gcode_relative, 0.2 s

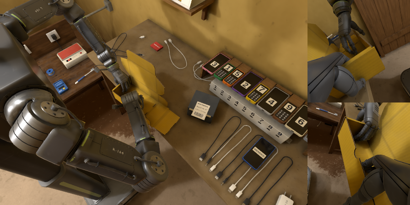R 344 -65 873, -14 -9 -99, 63 76 -15, 81, tips 13 -11 103, 17 89 104, 3 90 105, -11 91 102, -23 88 86. L 369 89 865, -15 -14 -98, -17 98 -11, 4, tips 14 -32 100, 16 -48 103, 3 -49 102, -11 -49 102, -24 -50 91. Base. Camera 167 -533 1668, 29 46 -84, 77 -64 -9

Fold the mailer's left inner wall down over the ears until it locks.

T1 G91 G1 X-1.3 Y2.2 Z5.6 A0.5 B-0.5 C-1.0 S80.6
T1 M100 (middle) 0.5 -1.4 0.1
T2 G91 G1 X4.8 Y-0.6 Z5.8 A0.6 B-0.5 C-2.0 S0.0
